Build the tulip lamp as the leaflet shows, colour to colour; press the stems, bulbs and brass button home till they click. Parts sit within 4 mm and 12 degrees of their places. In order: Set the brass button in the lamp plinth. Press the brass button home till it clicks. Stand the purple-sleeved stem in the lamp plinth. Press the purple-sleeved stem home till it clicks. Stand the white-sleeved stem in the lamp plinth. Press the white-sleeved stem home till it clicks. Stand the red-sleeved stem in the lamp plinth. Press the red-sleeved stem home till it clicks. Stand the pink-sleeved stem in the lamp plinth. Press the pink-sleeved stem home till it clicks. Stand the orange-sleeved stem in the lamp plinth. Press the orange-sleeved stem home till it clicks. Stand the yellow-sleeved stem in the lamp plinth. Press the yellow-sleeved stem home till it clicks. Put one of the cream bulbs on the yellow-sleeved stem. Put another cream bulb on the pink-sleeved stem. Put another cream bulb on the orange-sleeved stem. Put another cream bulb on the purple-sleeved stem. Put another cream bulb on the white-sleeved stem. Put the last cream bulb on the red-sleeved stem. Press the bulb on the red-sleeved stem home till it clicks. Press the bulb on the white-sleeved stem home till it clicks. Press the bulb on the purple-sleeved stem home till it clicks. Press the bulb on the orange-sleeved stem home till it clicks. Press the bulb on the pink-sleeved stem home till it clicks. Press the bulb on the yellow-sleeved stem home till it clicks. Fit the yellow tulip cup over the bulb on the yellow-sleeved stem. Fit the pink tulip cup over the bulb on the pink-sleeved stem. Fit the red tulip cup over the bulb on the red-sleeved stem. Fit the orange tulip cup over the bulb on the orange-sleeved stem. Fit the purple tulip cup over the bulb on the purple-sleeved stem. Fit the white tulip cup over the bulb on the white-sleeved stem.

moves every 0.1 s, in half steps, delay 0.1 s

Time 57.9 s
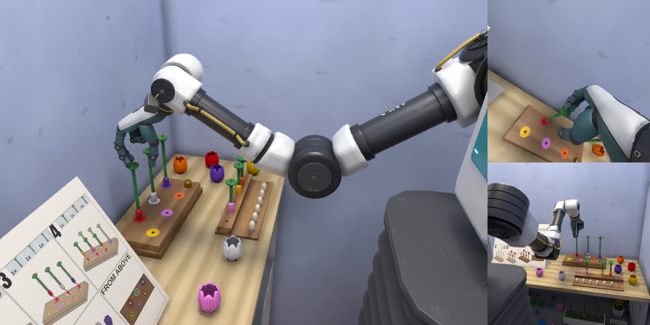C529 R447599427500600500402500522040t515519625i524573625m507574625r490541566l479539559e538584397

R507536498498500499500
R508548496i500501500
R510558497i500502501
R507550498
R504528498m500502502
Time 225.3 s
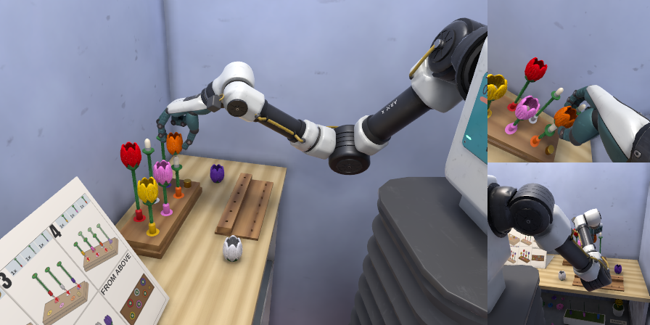C529 R462600455473596506406472521039t515520624i523573625m506574625r490541561l479539556e568598445

hold
R501496496
R501502496
R501510498
R502520501
R502524501t499503500
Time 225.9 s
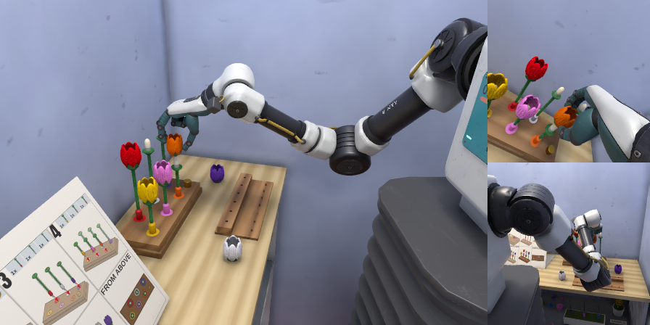C529 R462601455473596506406472521038t515520624i523573625m506574625r490541561l479539556e569598445

R501524498
R502524497
R501520498i501499500
R501518498
R501514498t500504499i500498500m500498500
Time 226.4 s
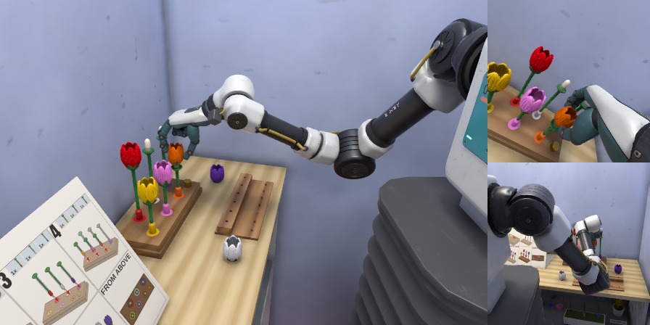C529 R462608456473596506406472521038t514520625i523573625m506574625r490541561l479539556e571600443

R501510498
R500504497
hold
hold
hold
